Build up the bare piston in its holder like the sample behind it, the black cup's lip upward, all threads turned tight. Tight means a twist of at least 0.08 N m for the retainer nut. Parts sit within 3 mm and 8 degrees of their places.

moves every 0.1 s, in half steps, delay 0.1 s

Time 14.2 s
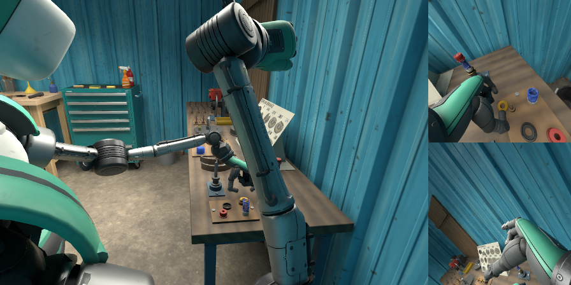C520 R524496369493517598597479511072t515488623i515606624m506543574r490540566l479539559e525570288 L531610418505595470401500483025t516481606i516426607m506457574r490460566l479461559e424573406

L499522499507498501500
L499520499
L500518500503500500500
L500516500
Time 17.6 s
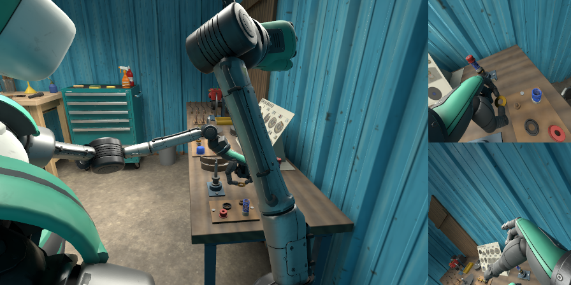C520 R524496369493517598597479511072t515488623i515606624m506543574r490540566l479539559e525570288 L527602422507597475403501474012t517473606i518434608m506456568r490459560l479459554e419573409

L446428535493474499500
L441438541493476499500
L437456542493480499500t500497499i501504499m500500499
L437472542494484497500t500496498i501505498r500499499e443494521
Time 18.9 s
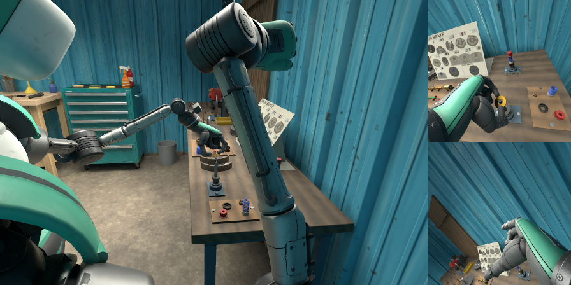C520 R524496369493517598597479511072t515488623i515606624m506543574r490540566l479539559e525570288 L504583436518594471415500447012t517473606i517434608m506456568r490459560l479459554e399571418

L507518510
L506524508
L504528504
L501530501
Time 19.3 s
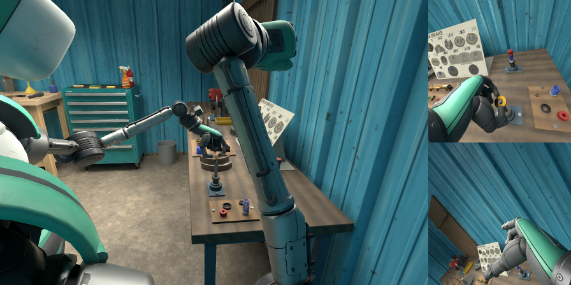C520 R524496369493517598597479511072t515488623i515606624m506543574r490540566l479539559e525570288 L505586438517594471415499447012t517473606i517434608m506457568r490459560l479459554e399571417

L500532500
L499538499
L499544499
L500544500
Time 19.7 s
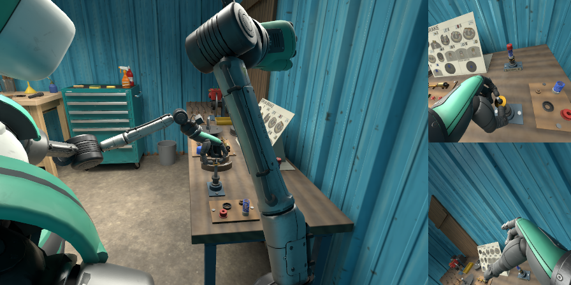C520 R524496369493517598597479511072t515488623i515606624m506543574r490540566l479539559e525570288 L506593438517594471415499447012t517473606i517434608m506457568r490459560l479459554e398574416

L500542500
L499532499
L499524499i501504498r500500501l500501501
L500518500
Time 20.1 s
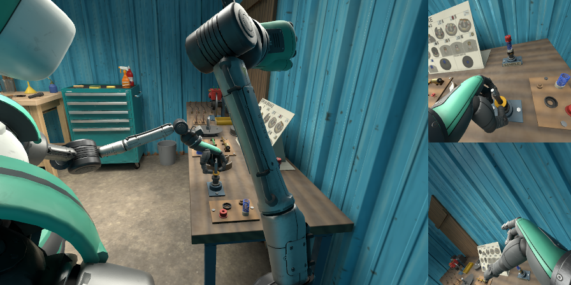C520 R524496369493518598597479511072t515488623i515606624m506543574r490540566l479539559e525570288 L506602438517594471415499448012t517473606i517434608m506457568r490459560l479459554e397577415

L500516500
hold
L499502499
hold
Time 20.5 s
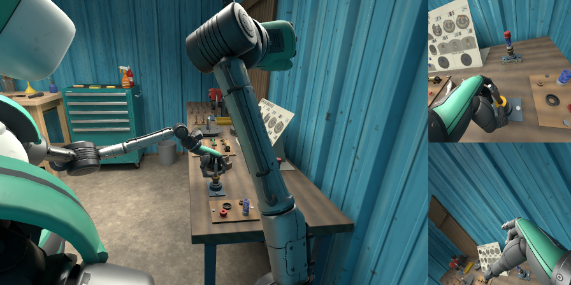C520 R524496369493517598597479511072t515488623i515606624m506543574r490540566l479539559e525570288 L506605438518594471415500447012t517473607i518434608m506457568r490459561l478460555e397578414

hold
Li500503499
Lt500500502i499499505m500500501
Lt501507512i497487515m500500502r500500501
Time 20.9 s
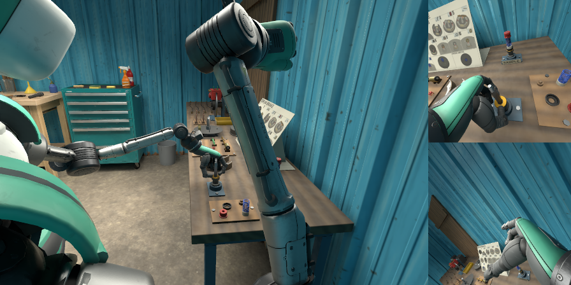C520 R524496369493517598597479511072t515488623i515606624m506543574r490540566l479539559e525570288 L506605438518594471415500447012t517473606i518434608m506457568r490459561l478460555e397578414

Lt499525518i496470517m500500504r500500502l501500501
Lt497534513i497462510m500500505r500502503l501501502
Lt500525505i500474501m500500504r500502503l501501503
Lt500515499r500501503
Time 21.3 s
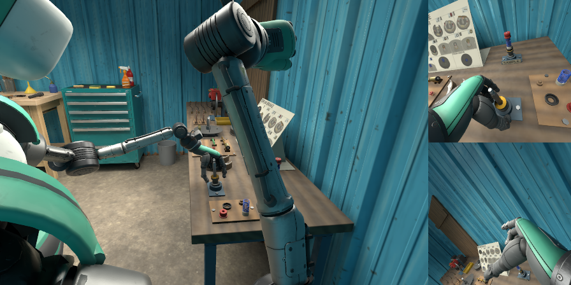C520 R524496369493517598597479511072t515488623i515606624m506543574r490540566l479539559e525570287 L505605438518594471415500447050t516496625i513405626m506457572r490459563l479461556e397578414

Lt499507498i501497499l500500502
Lt499504499r500499501
hold
Ll500500501
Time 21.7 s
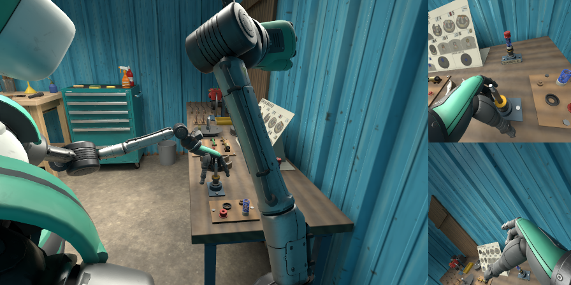C520 R524496369493517598597479511072t515488623i515606624m506543574r490540566l479539559e525570288 L505605438518594471415500447070t515512623i515395624m506457574r490460566l479461559e397578414

L500494503t500495501i500510502
L496468507499500499500t499489501i500516502
L492440509497498497500t499488501i500517502
L493418499493496493500t500488500i500513500
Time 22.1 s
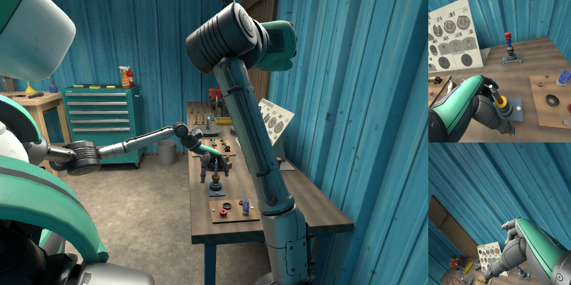C520 R524496369493517598597479511072t515488623i515606624m506543574r490540566l479539559e525570288 L505603439518594470415500448060t515506624i515405625m506457574r490460566l479461560e397578414

L499406483488496492500t500489500i500511500
L504404466485494489500t500488500i500509500
L506416452481492488500t500488500i500505500e499488507
L509460440478492485500t500498500i500503500
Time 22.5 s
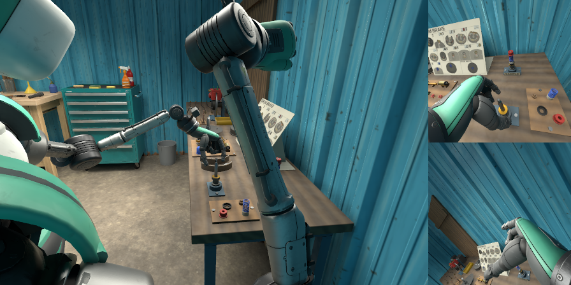C520 R524496369493517598597479511072t515488623i515606624m506543574r490540566l479539559e525570288 L505584435525590464417501445037t515491625i515421626m506457574r490460566l479461560e397574416

L510510436475492483500t501495500i501508499m500500497r500500498l500499498
L509560443477492484500t500498500i500501500m500500501r500500501l500499500
L505586456480492487500t500499500i500501500m500500501r500500501
L503594462484494488500t500499500i500497500l500500501
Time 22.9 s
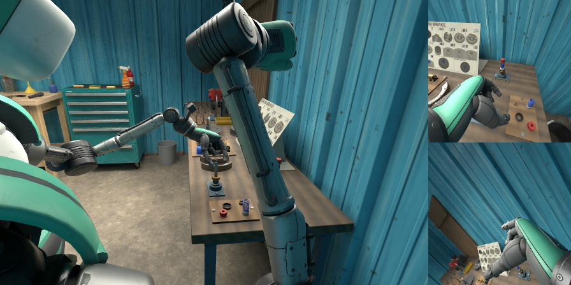C520 R524496369493517598597479511072t515488623i515606624m506543574r490540566l479539559e525570288 L508586421538579451421501439027t515484625i515426625m506457573r490460566l478460559e391583412

L503584467487494491500i500498500
L502560477490496493500
L501536487
L500516494499500499500
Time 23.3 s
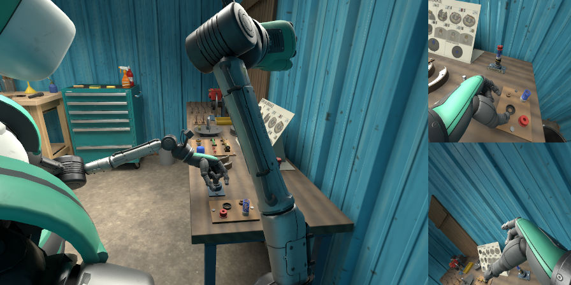C520 R524496369493517598597479511072t515488623i515606624m506543574r490540566l479539559e525570288 L509600415544572446423500436027t515483625i515424625m506457574r490460566l478461560e388589407

hold
L500500500
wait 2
L501502499t500499500
L507514493t500498500i500502500
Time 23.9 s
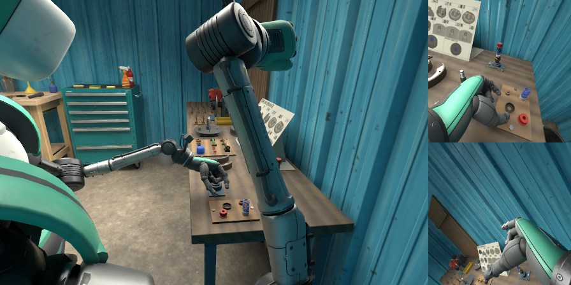C520 R524496369493517598597479511072t515488623i515606624m506543574r490540566l479539559e525570288 L509603415545571446423500436027t515483625i515424625m506457574r490460566l478461560e387590406

L512526484t500493499i500506499m500500498r500500498l501500499
L515532481t500499500i500501500m500499500r499500500l501500500
L515530481t500495499i500504499m500500499r500500499l500500499
L513528482t500501500i500499500m500500501r500500501l500500501
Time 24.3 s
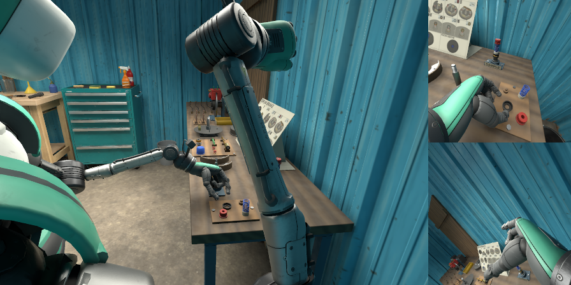C520 R524496369493517598597479511072t515488623i515606624m506543574r490540566l479539559e525570288 L512608412545571446423500436022t515479624i515427625m506456573r490460566l479461559e389592404

L512526484
L509520487
L507514490
L504508496
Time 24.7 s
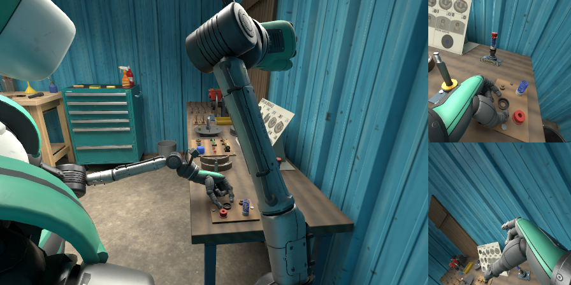C520 R524496369493517598597479511072t515488623i515606624m506543574r490540566l479539559e525570288 L514613409545571446423500436022t515479624i515427625m506457574r490460566l479461560e390594402

hold
Lt500497500i500501500r500500499l500500499
Lt500493499i500506500m500500497r500500497l500500497
hold
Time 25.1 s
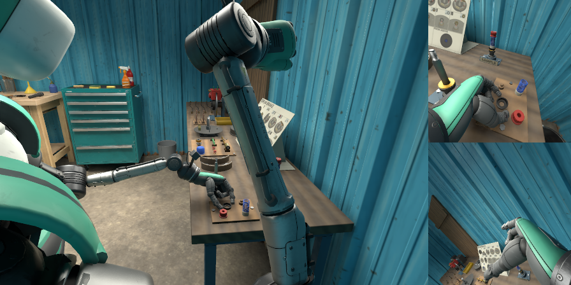C520 R524496369493517598597479511072t515488623i515606624m506543574r490540566l479539559e525570288 L514614408545571446423500436021t516479624i516427625m506457574r490460566l478461559e391594402

Lt499495499m500500497r500500497l501500497
Lt500496500i500504499m500500497r500500497l501499498
Lt500497500m500500497r500500497l501499498
Lm500500497l500500498
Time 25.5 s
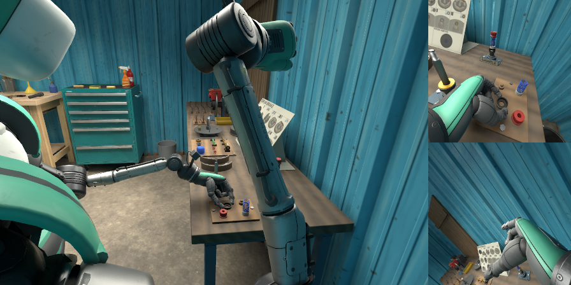C520 R524496369493517598597479511072t515488623i515606624m506543574r490540566l479539559e525570288 L514614408545571446423500436014t516473624i516431625m506456569r490460562l479460556e391594402

Lt500497500i500504500r500499498l500500498
L499496499m500499498
L499482499
L500462500t499496499i500504499
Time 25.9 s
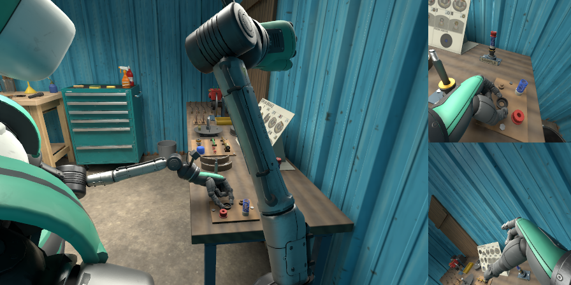C520 R524496369493517598597479511072t515488623i515606624m506543574r490540566l479539559e525570288 L514613408545571446423500436013t516473624i515432625m506456566r490459559l479460554e391594402

L495448506m500500501l500500501
L486444515t500496499r500500501
L474436525m500501502
L463426534
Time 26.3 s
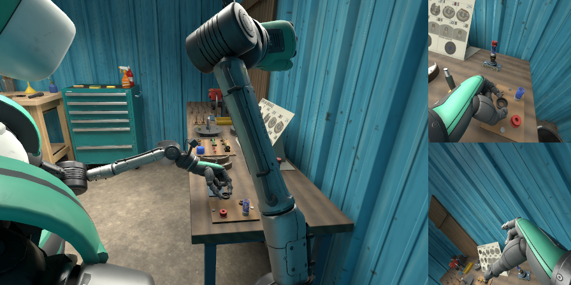C520 R524496369493517598597479511072t515488623i515606624m506543574r490540566l479539559e525570288 L512603410545571446423500436013t515472624i515432625m506456567r490459560l478460554e391592404

L461422543
L462422550
L472432563
L481446577
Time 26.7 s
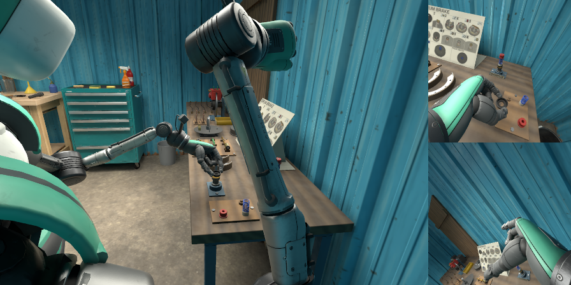C520 R524496369493517598597479511072t515488623i515606624m506543574r490540566l479539559e525570288 L504586420545571446423500436012t515472624i515432625m506457568r490459560l478460554e386586410

L491466581
L502480575
L505492554
L504496534
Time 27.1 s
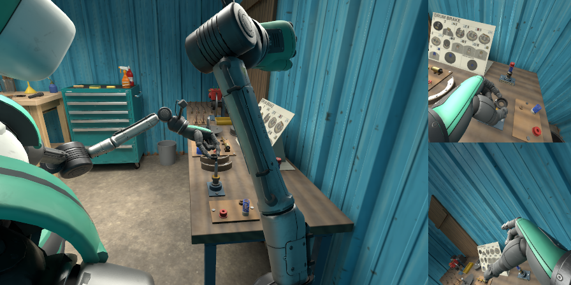C520 R524496369493518598597479511072t515488623i515606624m506543574r490540566l479539559e525570288 L503580436545571445423500436012t515472624i515432625m506457568r490459560l478460554e390580414

L502500515
hold
hold
hold
hold
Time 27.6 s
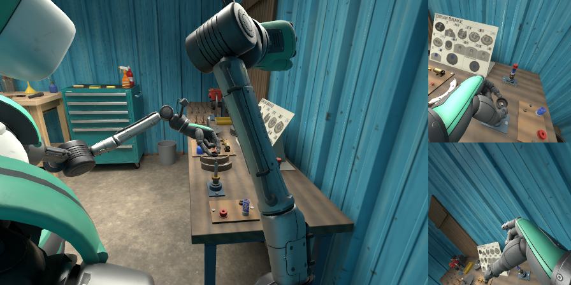C520 R524496369493517598597479511072t515488623i515606624m506543574r490540566l479539559e525570288 L503580439545571446423500436012t515472624i515432625m506457568r490459560l478460554e392578415

L506506500
L513514498
L511522500
L506528500
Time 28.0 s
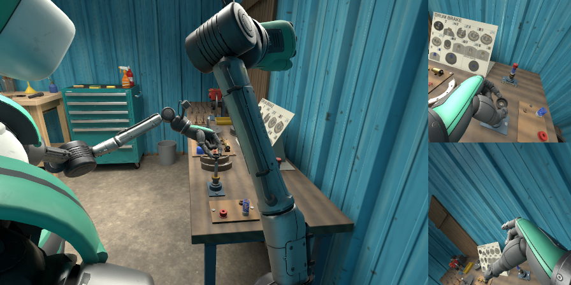C520 R524496369493517598597479511072t515488623i515606624m506543574r490540566l479539559e525570288 L505582439545571446423500436012t515472624i515432625m506457568r490459560l478460554e393579414

L500532500
L499534499e490508496
L499540499
L499546501
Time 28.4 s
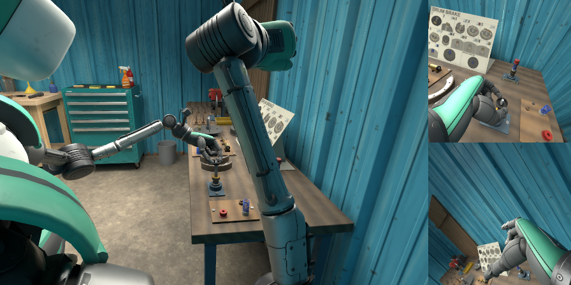C520 R524496369493517598597479511072t515488623i515606624m506543574r490540566l479539559e525570288 L505589439545571446423500436012t515472624i515433625m506457568r490459560l478460554e392581413

L500548500
L500540500
L499530499i500501500
L499522499t499502501i499498501m500500507r500501506l501501505
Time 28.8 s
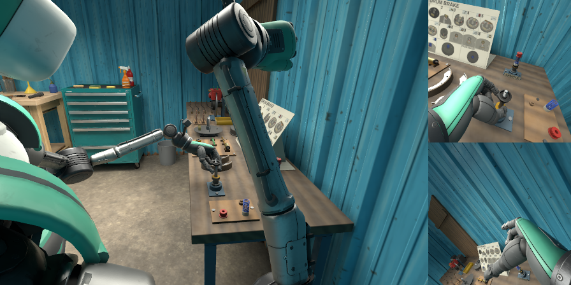C520 R524496369493518598597479511072t515488623i515606624m506543574r490540566l479539559e525570288 L505598439545571446423500436008t516469623i516435624m506457568r490459560l478460554e391584411

Lt499499501i499501501
Li500502501
Lt500496500i500505500l500500501
L500500500t500496500i500506500
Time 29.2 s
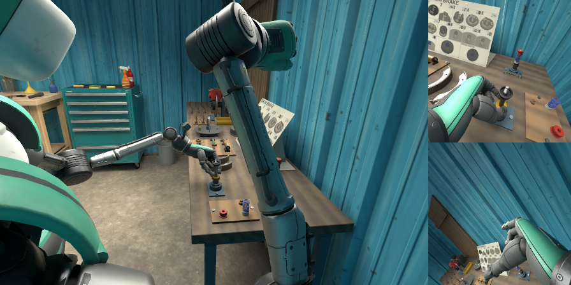C520 R524496369493517598597479511072t515488623i515606624m506543574r490540566l479539559e525570288 L505600439545571446423500436007t515469624i515436626m507457574r490460566l479461559e391584410

Lt500496500i501506500
Lt500497500i501506500
Lt500501500i500499499
L500492500t500509500i499492499
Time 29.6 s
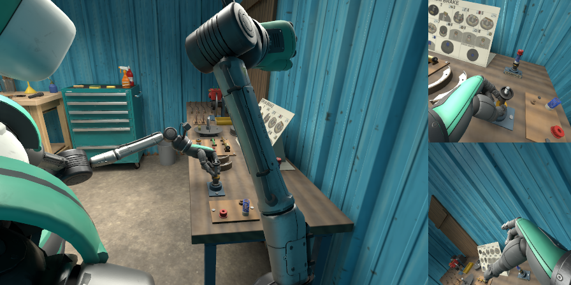C520 R524496369493517598597479511072t515488623i515606624m506543574r490540566l479539559e525570288 L505600439545571446423500436001t515465624i516441626m507457575r490460566l479461559e391584410

L500482500t500516500i499484499
L500474500t500514500i499485500
L499474499t500507500i500492500
L500476500i500499500
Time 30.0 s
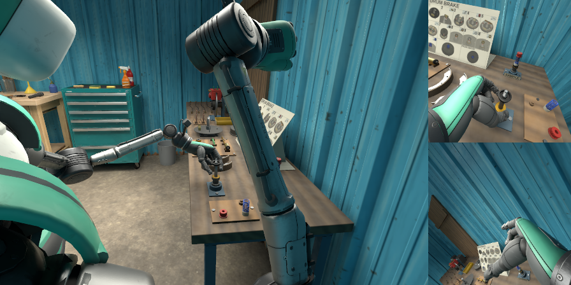C520 R524496369493517598597479511072t515488623i515606624m506543574r490540566l479539559e525570288 L505596439545571446423500436024t515480624i515425625m507457575r490460566l479461559e391584411

L500474500
L500474500
L500474500
L500480500
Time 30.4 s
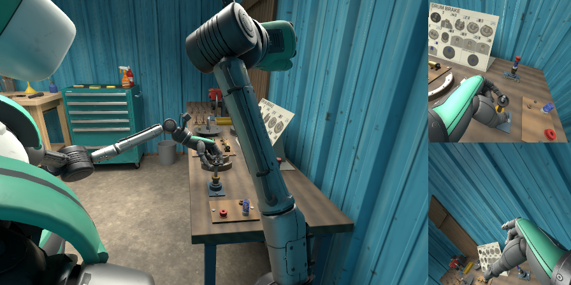C520 R524496369493517598597479511072t515488623i515606624m506543574r490540566l479539559e525570288 L505591439545571446423500436024t515481624i515426625m507457575r490460566l479461559e391582412

L500484500499498499500
L500490500
L500494500500500500500
L500498500
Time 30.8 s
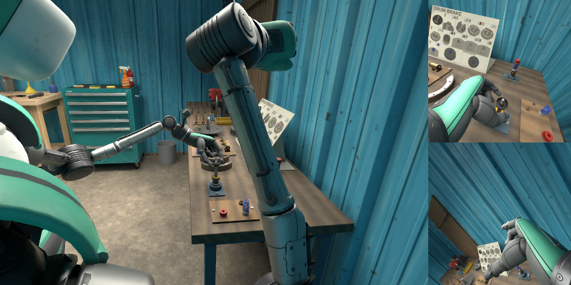C520 R524496369493517598597479511072t515488623i515606624m506543574r490540566l479539559e525570288 L505588439546571446424500436024t515481624i515426625m507457575r490460566l479461559e392581413

hold
Lt500498500
Lt500494500i500504500
hold
Lt500495500i500504500
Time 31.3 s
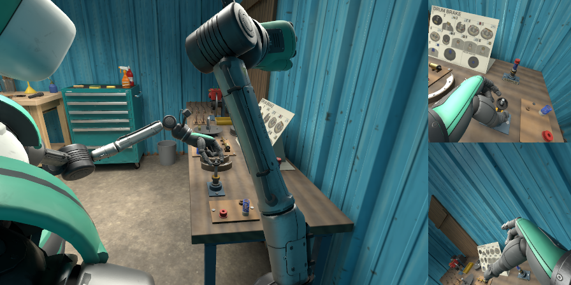C520 R524496369493517598597479511072t515488623i515606624m506543574r490540566l479539559e525570288 L505588439545571446423500436021t515479624i515427625m507457575r490460566l479461559e392581413

Lt500496500i500504500
Lt500496500i500504500
Lt500501500i500504500
Lt500497499i500503499m500500499r500500499
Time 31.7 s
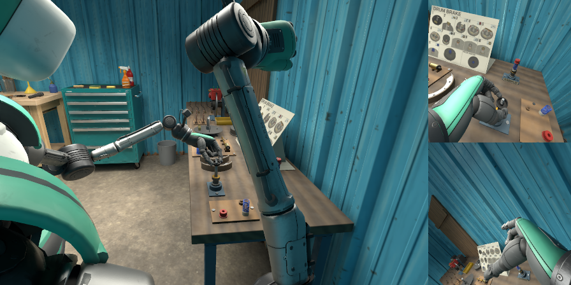C520 R524496369493517598597479511072t515488623i515606624m506543574r490540566l479539559e525570288 L505588439545571446423500436014t515474625i515431625m507457575r490460566l479461559e392581413

Lt501493498i501504499m500500497r500500497l500500498
hold
L499498501i500505499m500500497r500500497l501500497
Lt500495499i500505499m500500497r500500497
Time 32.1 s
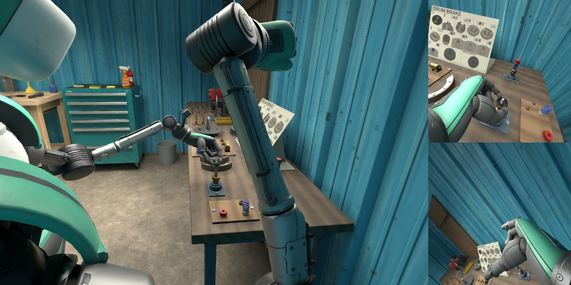C520 R524496369493517598597479511072t515488623i515606624m506543574r490540566l479539559e525570288 L505588439545571446423500436013t515472624i516432625m507457572r490460563l479461558e392581413

L500500500m500500497l500500498
L500504500m500500497r500499498l500499498
L500506500
L500508500m500499498r499499498l500499499
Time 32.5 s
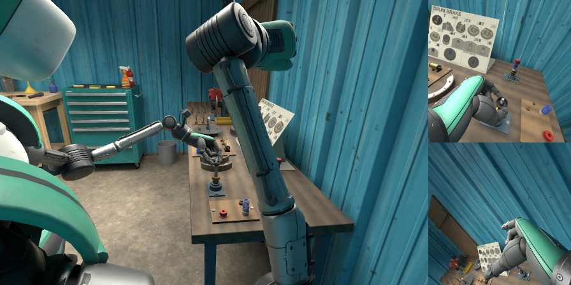C520 R524496369493517598597479511072t515488623i515606624m506543574r490540566l479539559e525570288 L505589439545571446423500436013t515472624i515432625m507456568r491459560l479460555e392581413

L500510500
L500510500
hold
hold
L500504500
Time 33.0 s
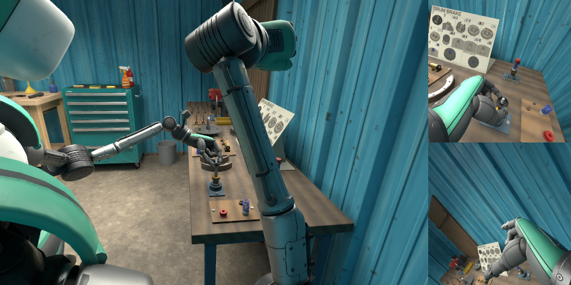C520 R524496369493517598597479511072t515488623i515606624m506543574r490540566l479539559e525570288 L505589439546571446423500436014t516473624i515432625m507456567r490459559l478459554e392581413

L500498500
L500494500
L500492500
hold
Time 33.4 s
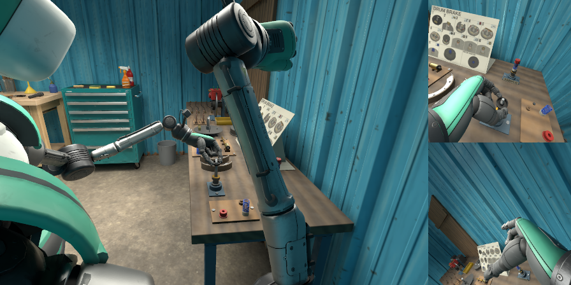C520 R524496369493517598597479511072t515488623i515606624m506543574r490540566l479539559e525570288 L505589439545571446423500436014t515473624i515432625m507456567r490459559l478459554e392581413

hold
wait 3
L499496499
hold
hold
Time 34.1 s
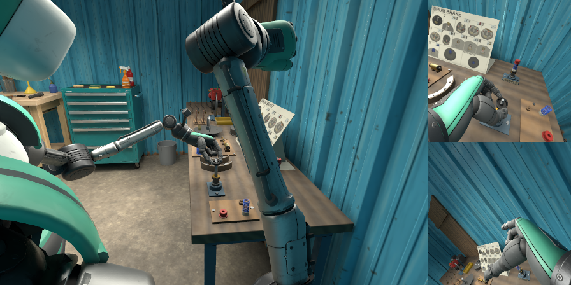C520 R524496369493517598597479511072t515488623i515606624m506543574r490540566l479539559e525570288 L505588439545571446423500436014t515473624i515432625m507456567r490459559l478459554e392581413

Li501504499r500499500
Lt501496499i501503499
Lt500497500i500503500
L500500500t500499500i500501500r500501500
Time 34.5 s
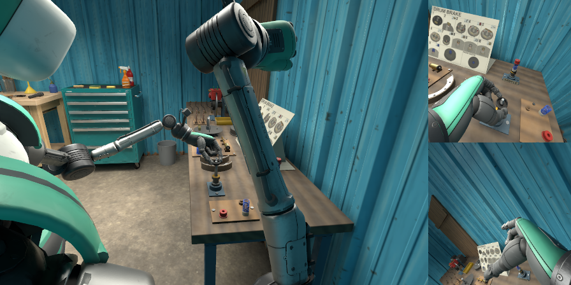C520 R524496369493517598597479511072t515488623i515606624m506543574r490540566l479539559e525570288 L505588439545571446423500436014t515473624i515431625m507456567r490458559l478459554e392581413

L500502500t500501500i499500500
Lt500501500i500499500
Lt500502500i500498500
L500496500t500502500i500498500
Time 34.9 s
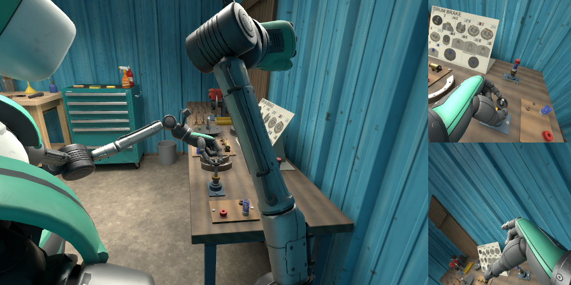C520 R524496369493517598597479511072t515488623i515606624m506543574r490540566l479539559e525570288 L505588439545571446423500436016t514474624i515430625m507456567r490459559l478459554e392581413

L500492500t500503500
Lm500501504r500500502l500501502
Lt501502500m500501505r500500504l500501504
Lm500500505r500500504
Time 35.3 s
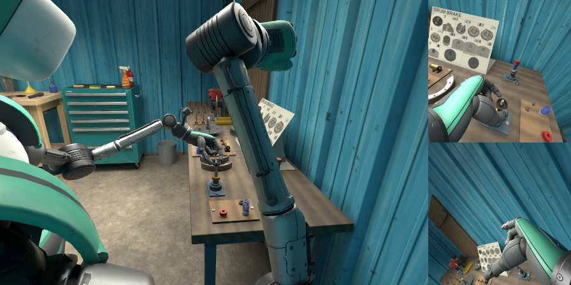C520 R524496369493517598597479511072t515488623i515606624m506543574r490540566l479539559e525570288 L505587439545571446423500436019t514477624i515428625m507457570r490460562l478460556e392581413

Lr500500504l501501503
Lt500501500m499500502r500500502l501500501
Lm499500502r500500502l501500501
Ll500500501
Lm500500501
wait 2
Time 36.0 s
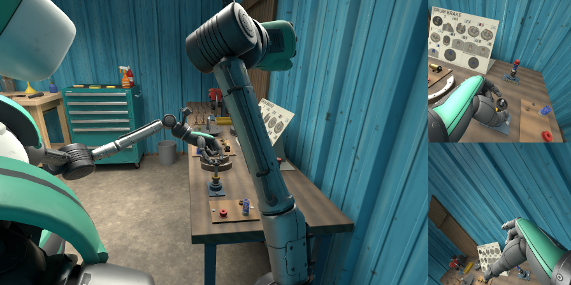C520 R524496369493517598597479511072t515488623i515606624m506543574r490540566l479539559e525570288 L505587439545571446423500436021t515479624i515428625m506457574r490460566l478461560e392581413

L499500499t500495500i500505500
hold
Lt500495500i500506500
Lt500496500i500506500
Lt500496500i500506500
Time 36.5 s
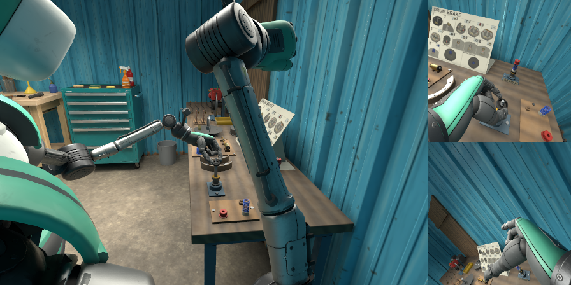C520 R524496369493517598597479511072t515488623i515606624m506543574r490540566l479539559e525570288 L505587439545571446423500436013t515474624i515433626m506457574r490460566l478461560e392581413

L500500500t500499499i500503499
Lt500495499i501506498m500500498r500500498l501500498
Li501506498m500500497r500500497l501500497
L500502500t500493499i501507499m500500497r500500497
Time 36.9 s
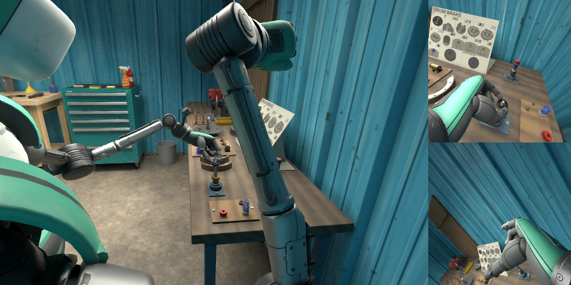C520 R524496369493517598597479511072t515488623i515606624m506543574r490540566l479539559e525570288 L505587439545571446423500436010t515472624i515436625m506456572r490460564l479461558e392581413

L500504500t500495499i500505499m500500497r500500497l500500497
L500508500m500500497r500500497
L500512500t499496499i500504499m500500497r500499498l500499498
L500514500t499495499i501505499r500499498
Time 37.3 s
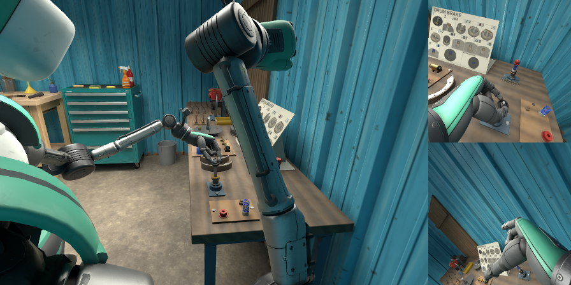C520 R524496369493517598597479511072t515488623i515606624m506543574r490540566l479539559e525570288 L505588439546571446423500436008t517471624i515438625m506456569r490460561l479461555e392581413

L500516500t498494499i501506499m500500498l500499499
L499518499t498493498i501507498m500499498r500499498l500499498
L499520499i501508498m500500497r500499498
L500508500t500495499i500504499m500499498
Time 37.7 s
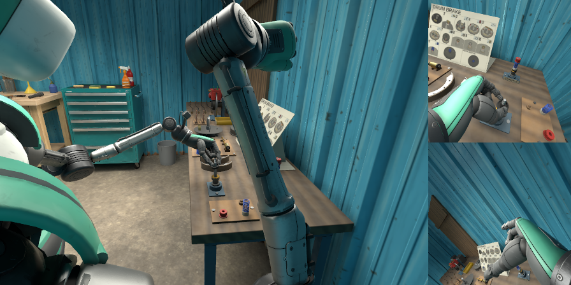C520 R524496369493518598597479511072t515488623i515606624m506543574r490540566l479539559e525570288 L505590439545571446423500436008t515471624i516439625m506456566r490459559l478459553e392582412

L500506500t501496499i500502499m500500499
Lm500500502r500500501l500500501
hold
Lm500500502r500500502l501501502
